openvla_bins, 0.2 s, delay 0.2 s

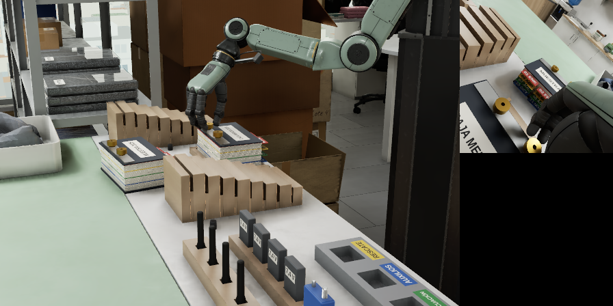R -57 -86 1796, 1 95 32, -76 21 -62, 30, tips 19 31 148, 31 80 150, 9 81 150, -13 49 80. Base. Camera 583, -1 -95 -31

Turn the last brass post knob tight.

127 128 129 128 72 109 68 128 128 128 128 128 128 128 128 128 128 128 128 128 128 128
